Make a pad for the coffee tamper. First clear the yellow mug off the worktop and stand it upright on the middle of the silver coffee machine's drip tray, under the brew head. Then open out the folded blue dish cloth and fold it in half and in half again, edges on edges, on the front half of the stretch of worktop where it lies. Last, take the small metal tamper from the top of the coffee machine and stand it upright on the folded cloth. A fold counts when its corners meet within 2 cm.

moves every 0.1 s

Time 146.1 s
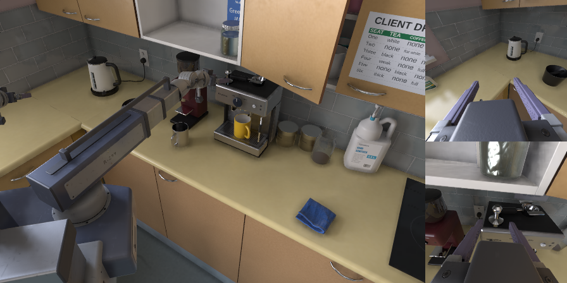C540 R508653543552537577583500444060e462629472 L294658515483546587598500519080e309629436

R518500525
R516499523500499500500
R513499519
R511499515
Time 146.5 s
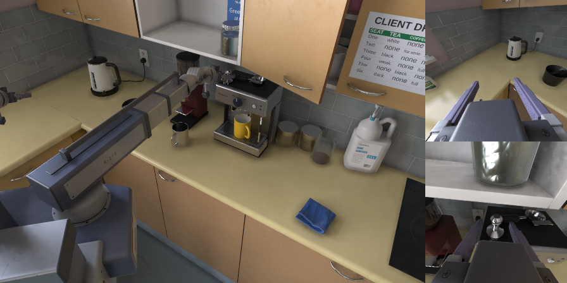C540 R514653552551538577583500445060e469629481 L294658515483546587598500519080e309629436

R508499511
R505499508
R502499504
hold
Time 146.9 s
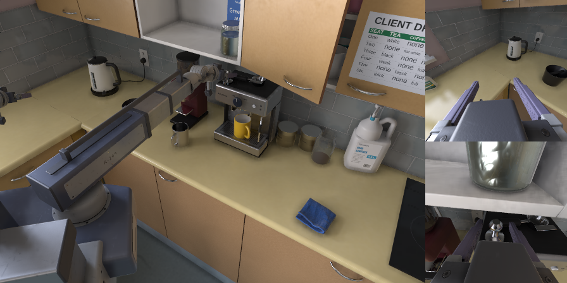C540 R516653555551538577583500445060e472629485 L294658515483546587598500519080e309629436

R499499499500500500460
R499498499500500500460
R500498500500500500460
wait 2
R499499499500500500460
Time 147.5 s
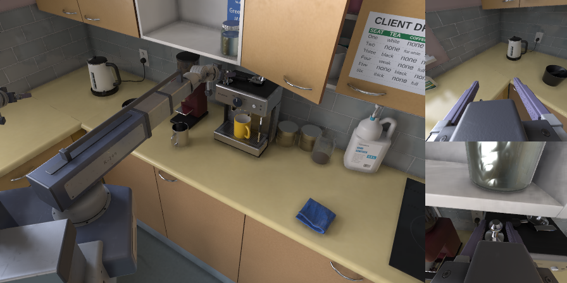C540 R516653555551538577583500445041e472629485 L294658515483546587598500519080e309629436

R499499499500500500460
R499499499500500500464
hold
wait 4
R497494497502501499500
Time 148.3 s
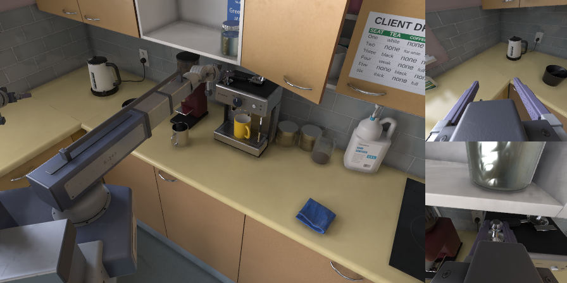C540 R516653555551538577583500445029e472629485 L294658515483546587598500519080e309629436

R494490492503501497500
R487489484504500497500
R483492475
R483495466
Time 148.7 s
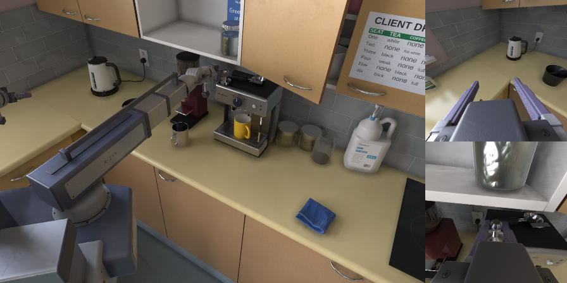C540 R513651549552534578583500444029e467629478 L294658515483546587598500519080e309629436

R487497461
R495500454499501500500
R503501449
R513502446499502501500
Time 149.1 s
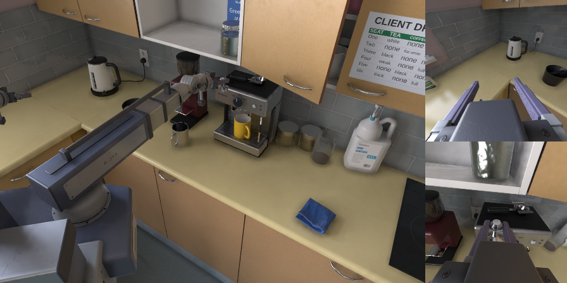C540 R510651532553534578583500444029e464629462 L294658515483546587598500519080e309629436

R522501445499504501500
R529501448499507501500
R534501449499508500500
R537501450499509500500
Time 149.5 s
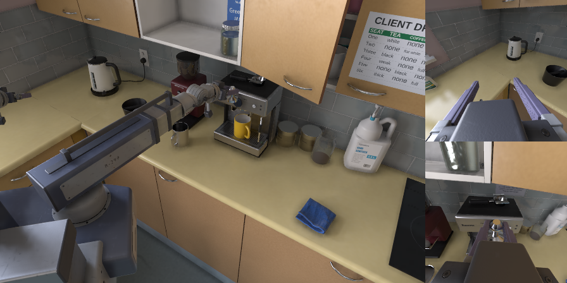C540 R521652512558536573578500438029e468629446 L294658515483546587598500519080e309629436

R537500450499509501500
R536500450499509501500
R536500450499509501500
R538500450499509500500
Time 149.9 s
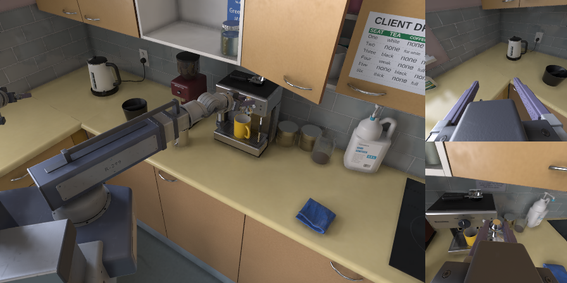C540 R535653492566537566571500429029e475629434 L294658515483546587598500519080e309629436

R539499452499509500500
R541499455500508500500
R543499457500507500500
R544499458500506500500
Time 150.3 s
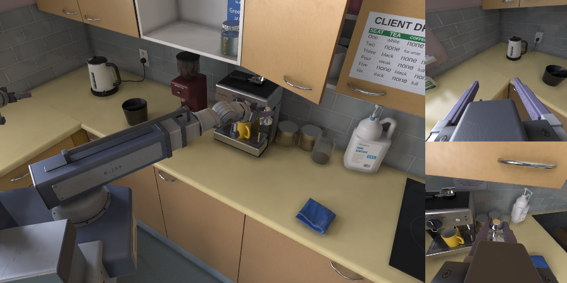C540 R552653474572537558563500422029e486629424 L294658515483546587598500519080e309629436

R545499459500506500500
R545498459500506500500
R545498459500506500500
R545498459500506500500
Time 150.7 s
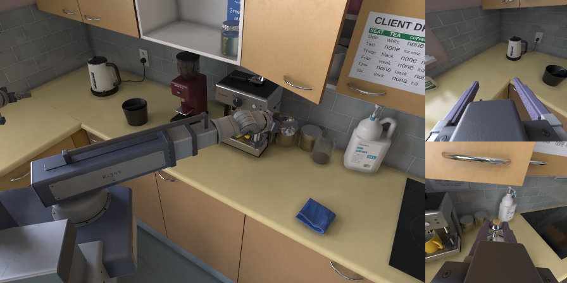C540 R570653459576537553557500418029e499629415 L294658515483546587598500519080e309629436

R545498459500506500500
R545498459500506500500
R544498459500506500500
R544498459500506500500
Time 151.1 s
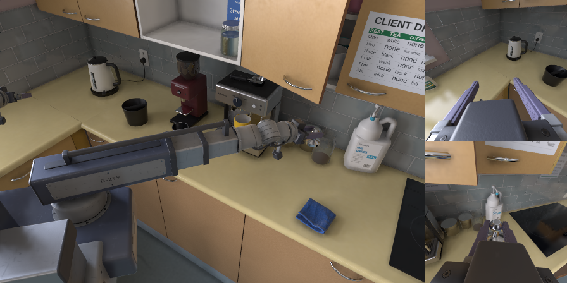C540 R588653443580537547551500414029e514629406 L294658515483546587598500519080e309629436

R543498460500506500500
R536498466500505500500
R526498475499504500500
R513498487
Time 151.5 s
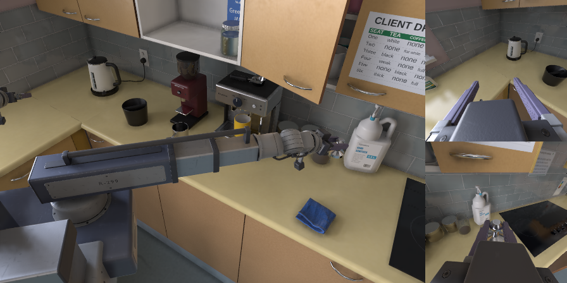C540 R602653430583537542545501411029e526629398 L294658515483546587598500519080e309629436

hold
hold
R498497501
hold
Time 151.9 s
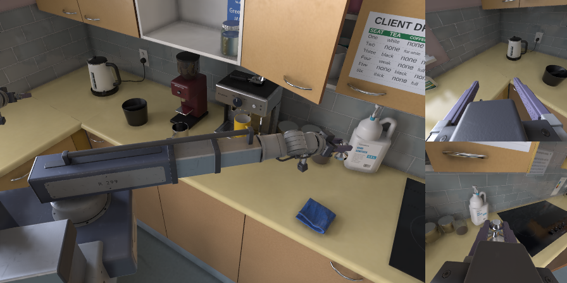C540 R605653428583538541544500410029e527629398 L294658515483546587598500519080e309629436

R499498501 L499500500
R498501500500500500500e500503500 L499503500e500503500
R498506500e499508500 L499508500e500508500
R498511500e499513500 L498513500e500513500
R499515500e500517500 L498517500e500517500
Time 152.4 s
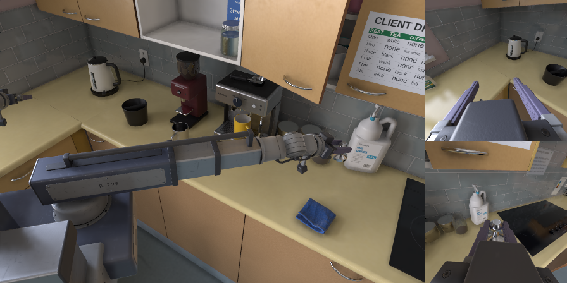C540 R604656428583538541544500410029e527632398 L294661515483546587598500519080e309632436

R499519500e500521500 L498521500e500521500
R499523500e500523500 L499525500e500523501
R498527500e501525501 L499529500e500525502
R498529501e501525501 L499531501e500525502
